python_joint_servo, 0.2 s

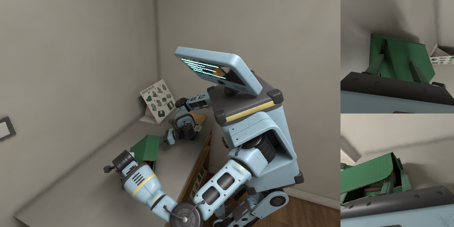R joints 89 32 -97 132 -9 -99 99, 484 -88 130, 93 4 -36, 1 -100 -9, 20. L joints 78 36 -48 92 85 -73 46, 570 125 115, 14 -64 -76, 6 -76 65, 70. Torso joints 422. Base. Camera 304 798 754, 9 -89 -44, -100 -9 -2
right.servo_j([1.554, 0.551, -1.696, 2.296, -0.158, -1.720, 1.728])
right.gripper.move(0.020)
left.servo_j([1.360, 0.633, -0.844, 1.598, 1.477, -1.281, 0.810])
left.gripper.move(0.070)
torso.move(0.422)
base.move(0.000, 0.000, 0.000)

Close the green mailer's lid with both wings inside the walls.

right.servo_j([1.546, 0.489, -1.614, 2.345, 0.022, -1.887, 1.697])
left.servo_j([1.351, 0.627, -0.854, 1.588, 1.471, -1.277, 0.799])
